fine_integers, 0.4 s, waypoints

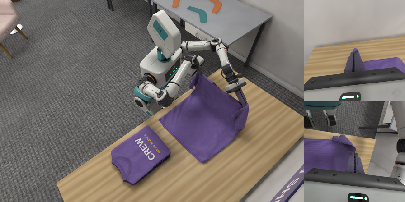R 343 69 1024, 15 48 -86, 25 83 50, 2. L 709 -34 1023, 76 -36 -55, -37 -92 9, 3. Base. Camera 696 -886 2097, -39 43 -82, 81 58 -8
34251,6869,102435,4305,29219,7869,242,70891,-3404,102320,25230,-4234,13300,332,0,0,0

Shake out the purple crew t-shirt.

34786,8578,100559,4343,29261,7960,0,71596,-1687,100483,25519,-4249,13355,123,-2,-5,-5
